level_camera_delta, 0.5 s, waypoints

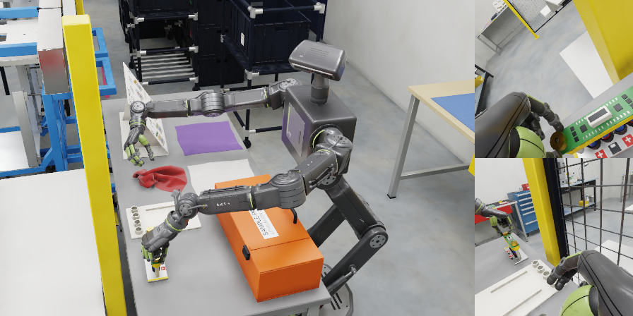R -309 1115 1653, 54 66 -52, -61 -12 -78, 40, tips 15 19 125, 24 74 125, 7 74 125, -10 40 66, -22 39 59. L -214 1164 1187, 0 100 0, 96 0 29, 9, tips 6 -30 124, 24 -64 125, 6 -44 75, -10 -41 67, -21 -40 60. Base. Camera 1257, 2 55 83, 100 -3 0

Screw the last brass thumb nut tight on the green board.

R500500500500500500501t500500500m500500500r500500500l500500499 L500500500500500500509t510507500i491494500m500500499r500500499l500500500 B500500500
